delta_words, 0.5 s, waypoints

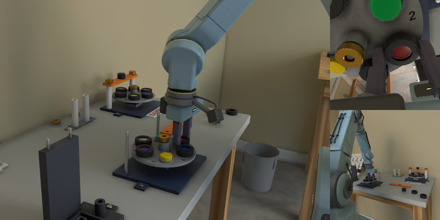R 45 305 695, 0 100 1, 50 -1 86, 36. Base. Camera 367, 2 32 95, 100 -5 0

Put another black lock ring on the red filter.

R left 1 down 1 near 1 tipaway 0 open 15 B500500500
